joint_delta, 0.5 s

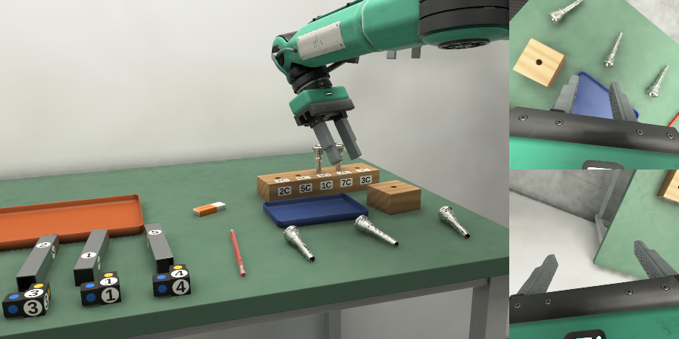R joints 99 16 -84 74 -84 98 -116, 667 -28 267, 2 3 -100, 8 100 4, 110. L joints 92 49 -102 76 103 -112 19, 576 418 116, -53 9 -84, 14 99 2, 44. Torso joints 588. Camera 140 1192 319, 62 -75 -25, -78 -63 -3

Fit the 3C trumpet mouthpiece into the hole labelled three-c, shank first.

R499501495503501494501500 L506490381513471514351500 T505
